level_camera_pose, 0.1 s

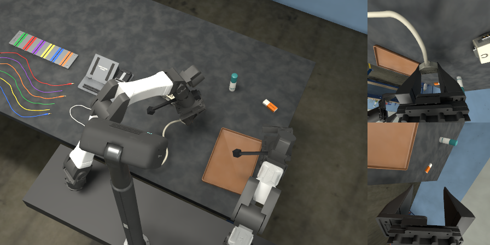R 317 1483 803, 19 56 81, -6 -82 57, 75. L 43 1537 896, 40 91 -4, -26 15 95, 39. Camera 1634, 2 87 50, 100 -2 0
R579871451519556581494418557075 L511884474540591496474515595039

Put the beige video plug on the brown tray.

R590870443526556579500418558075 L521886466542591494488512599035
